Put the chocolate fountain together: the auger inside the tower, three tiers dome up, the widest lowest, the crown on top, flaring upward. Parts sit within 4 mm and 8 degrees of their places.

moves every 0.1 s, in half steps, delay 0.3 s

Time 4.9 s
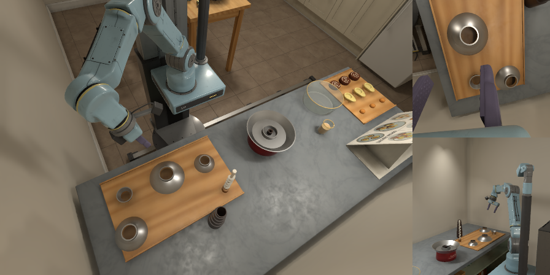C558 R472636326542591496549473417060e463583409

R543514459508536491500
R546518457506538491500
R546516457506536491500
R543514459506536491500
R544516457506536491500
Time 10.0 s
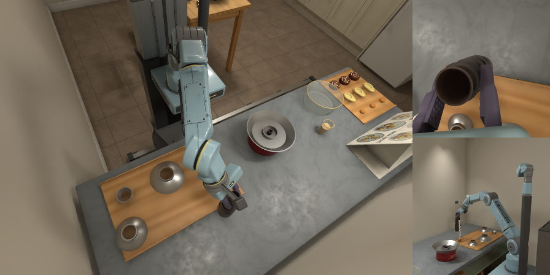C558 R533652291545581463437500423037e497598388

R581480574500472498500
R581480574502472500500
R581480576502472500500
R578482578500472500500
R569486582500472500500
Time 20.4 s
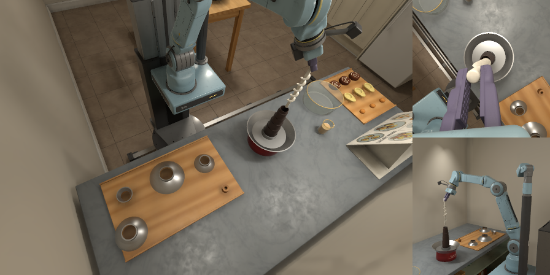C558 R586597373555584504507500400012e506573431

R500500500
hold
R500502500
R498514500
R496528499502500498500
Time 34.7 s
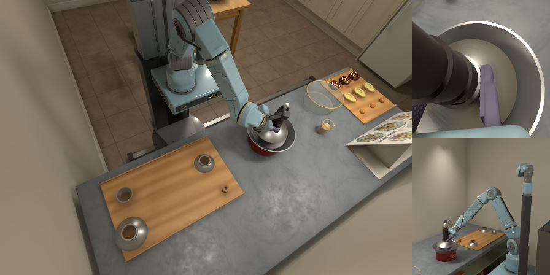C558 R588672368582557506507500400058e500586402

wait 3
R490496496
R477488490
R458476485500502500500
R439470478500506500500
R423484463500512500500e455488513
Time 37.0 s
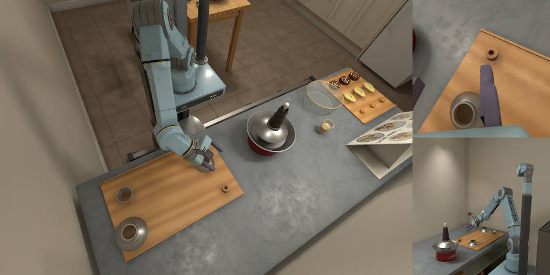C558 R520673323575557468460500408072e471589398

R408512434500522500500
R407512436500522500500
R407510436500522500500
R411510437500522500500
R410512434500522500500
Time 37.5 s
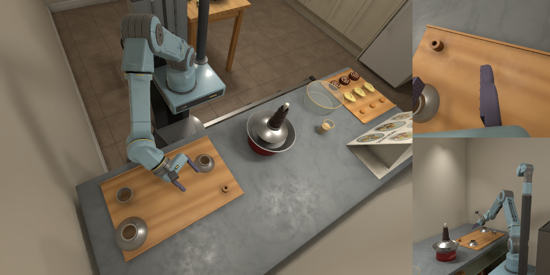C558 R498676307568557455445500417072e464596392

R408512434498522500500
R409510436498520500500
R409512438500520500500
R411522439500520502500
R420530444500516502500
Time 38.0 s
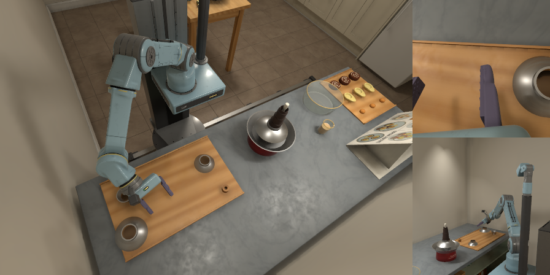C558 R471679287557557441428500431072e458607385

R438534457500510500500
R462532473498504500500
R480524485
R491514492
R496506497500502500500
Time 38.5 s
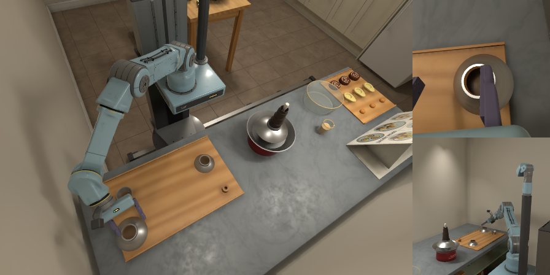C558 R450684273548558434419500442072e452624376

hold
hold
hold
hold
R502512500
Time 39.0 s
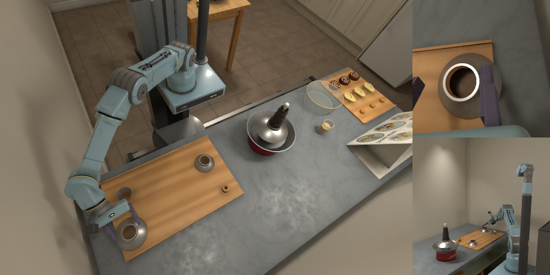C558 R446689270546557432417500444072e450629374

R504524499
R506534501
R508536503
R507530505
R508516503
hold
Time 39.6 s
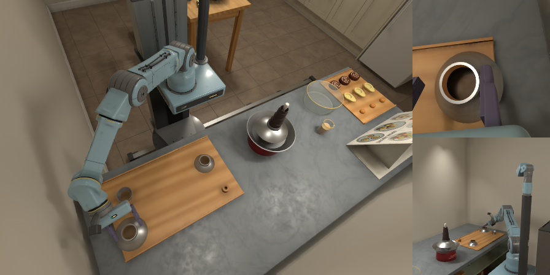C558 R447693270546557432418500443072e450631374

hold
hold
R500502500500500500460
R500502500500500500460
R500502500500500500460
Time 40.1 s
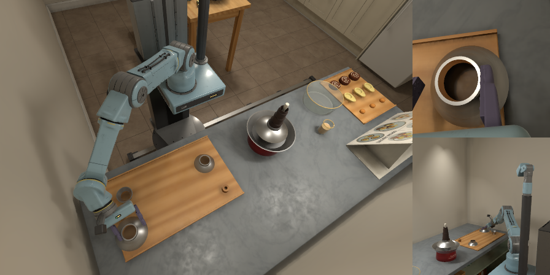C558 R448697271546557432417500444072e450632373

R500502500500500500460
R500502500500500500490
R500502500500500500490
R500502500500500502490
hold
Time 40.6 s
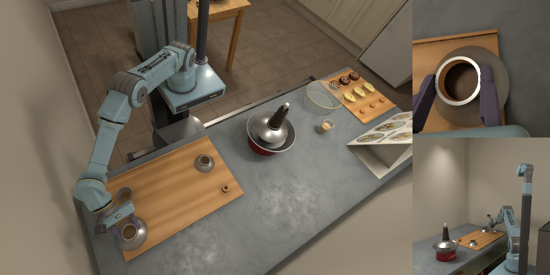C558 R448697271547557432417500443051e450632373

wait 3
R500486500
R500466500
R508434503500498500500
R516414511500496500500
R538406525500492500500
R559416538500486500500e520424536
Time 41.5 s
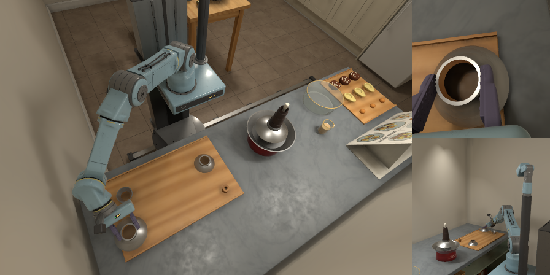C558 R448694271546557432417500444051e450629374

R575434549500484498500
R582452558502482498500
R588460559500480500500
R589462559500478500500
R591460562500478500500
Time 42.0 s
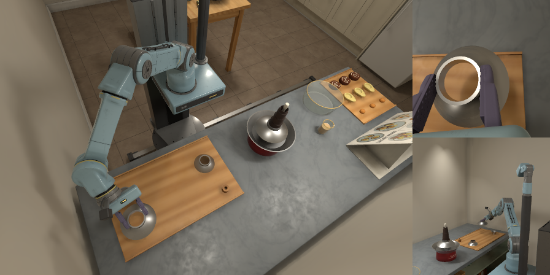C558 R460672279552557437423500436051e456611382

R593460562502480500500
R593462562502480498500
R591462562500478498500
R593462564500478500500
R591460564500480500500
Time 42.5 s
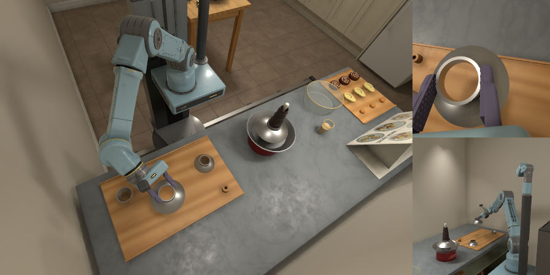C558 R484662296563557447436499423051e465595394

R591462560500480500500
R589462559500480500500
R589462561502480500500
R591460564502478500500
R589460561500478498500e522478536
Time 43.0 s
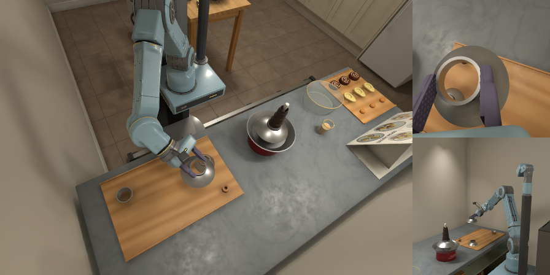C558 R509651313572557460452499412051e474584405

R587462561500480498500e520480536
R589460561500480500500e525482534
R589460561500480500500
R589462561500480500500
R587464561500480500500
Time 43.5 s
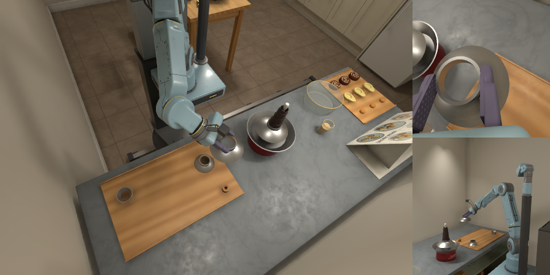C558 R532641330578557475469500405051e481577415

R591468564500480500500
R593472564500480500500
R593482564500482500500
R593490564500482498500
R591496564500482498500
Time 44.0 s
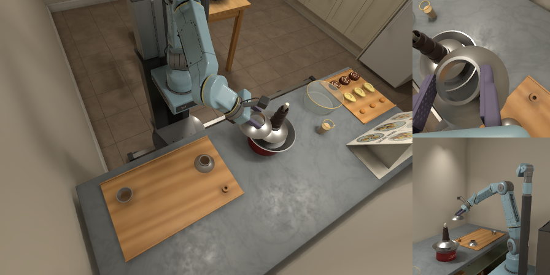C558 R554632345581558488485500401051e488573424

R585500561500484500500
R571506550500488500500
R549510534502492500500
R524512516
R507510505500498500500
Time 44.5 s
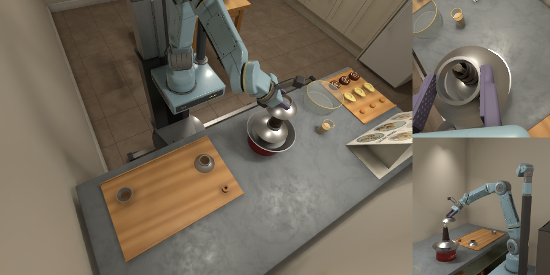C558 R581629364582557503504499400051e496573426

R500506500
hold
hold
hold
R498512502
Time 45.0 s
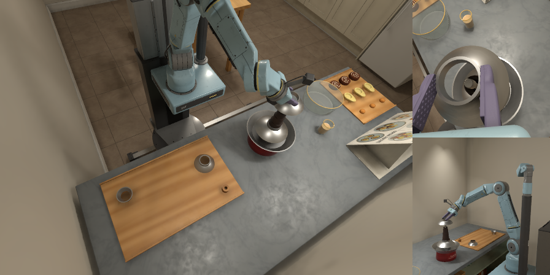C558 R588631369582557506508500400051e498573425

R498530502
R500554500
R500574500e498516463
R500580502
R498576502
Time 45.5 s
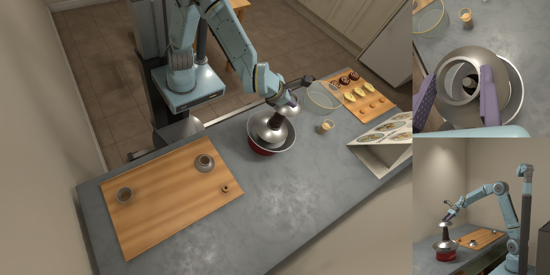C558 R588634369582557506508500400051e498574424

R500556500
R500538500
R500530502
R500530502
R500530500
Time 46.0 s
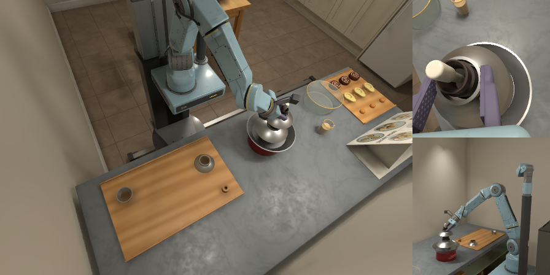C558 R588653369582557506508500400051e499579414

R498528500
R498522500
R500514500
hold
hold
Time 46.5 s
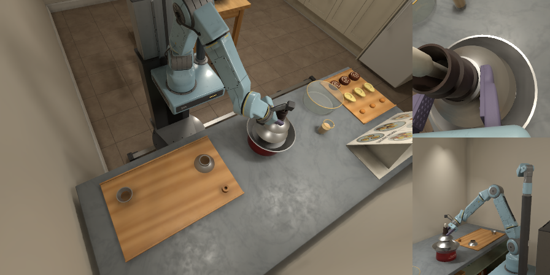C558 R588661369582557506508500400051e499581409

R500502502500500500515
hold
hold
hold
hold
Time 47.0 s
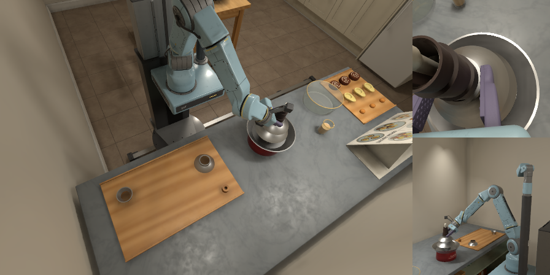C558 R588663369582557506507500400055e499582408

hold
R490494496
R479488490
R458478487500502500500
R442478484500504500500
R427496476500512500500
R418522466500518500500
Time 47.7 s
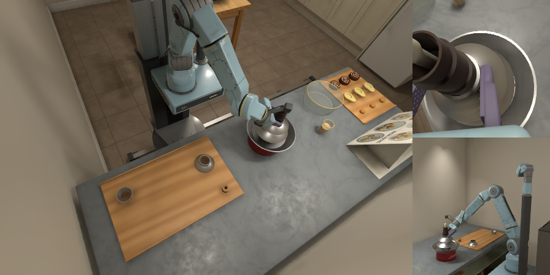C558 R586662368582557506507500400066e498582409

R412534459500522500500
R408538456500522500500
R408538456500522500500e458508483
R406540456500524500500e456510483
R402540455500524500500e458512483
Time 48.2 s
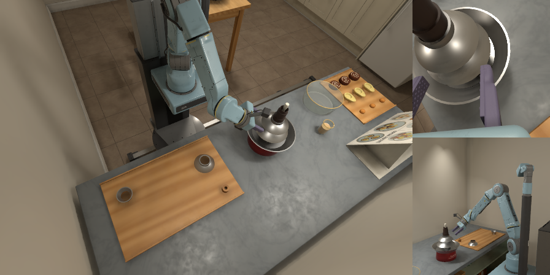C558 R568662362582557497497500400066e489579412

R406540458500524502500e461514481
R406540458502524502500
R408540458502522500500
R412544459500520500500
R417550464500518500500
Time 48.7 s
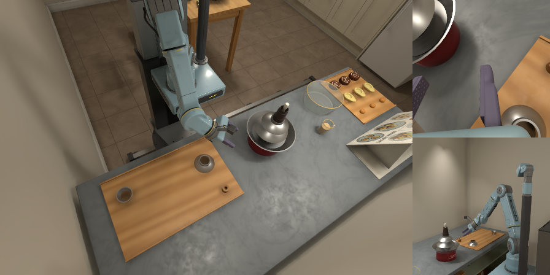C558 R540674348579557478473500404066e478582407

R438546473500510500500
R460538483
R479524490500502502500
R488512496
R496504499
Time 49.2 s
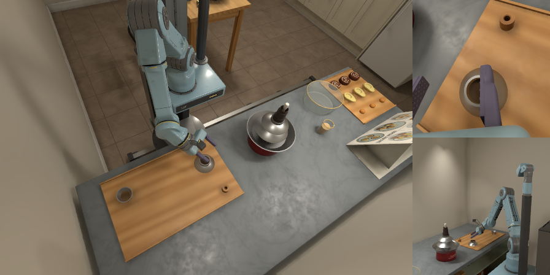C558 R517686338575557466458500409066e468589399

hold
hold
hold
hold
R500512500
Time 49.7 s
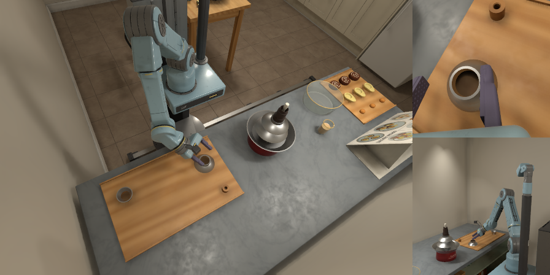C558 R514690337574558465457500410066e466591397

R502526500
R502538502
R503540505
R503530507
R503516507
hold
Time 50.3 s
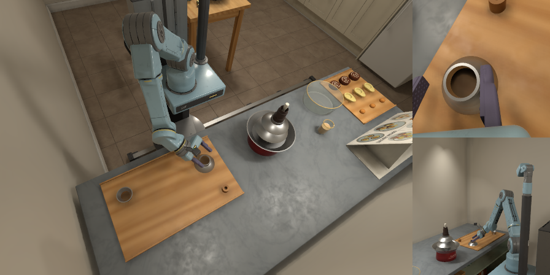C558 R515695337574558465457500410066e465594394

Re492504501
R502502500500500500460
R500500500500500500460
R502500500500500500460
R502500500500500500460
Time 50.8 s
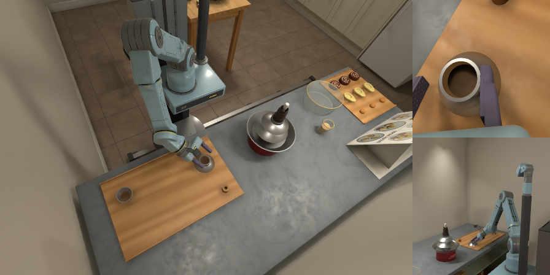C558 R515698338574558465457500410066e464597391

R500502500500500500490
R500502500500500500490
R500502500500500500490
hold
hold
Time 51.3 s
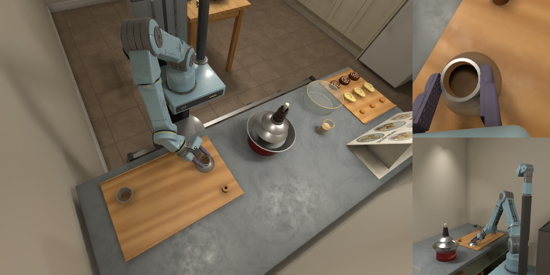C558 R515698338574557465457500410045e464597391

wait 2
R500488498
R500468500
R506438503500498500500
R512414504
R525404508500494500500
R538400514498490500500
R555404521498488500500
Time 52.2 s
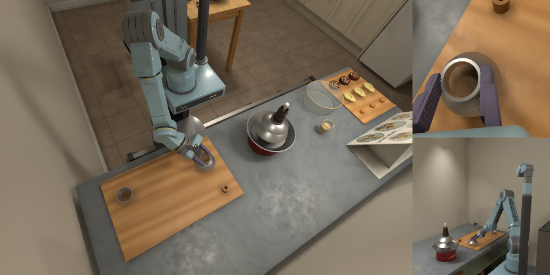C558 R515694338574558465457500410045e466592396

R564416527500486500500
R570418530500484498500
R570422530500484498500
R574422531500482500500
R574424531500482500500
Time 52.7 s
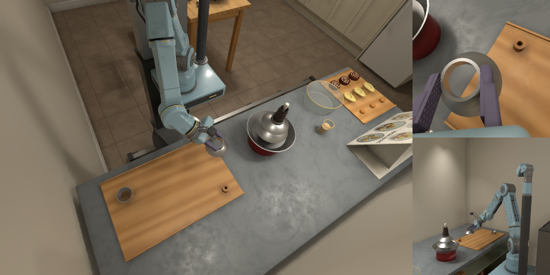C558 R527666343577558472466500406045e476578413

R574420531500484500500
R574420531500484498500
R578428533500482498500
R584440534500482500500
R591456537500482500500
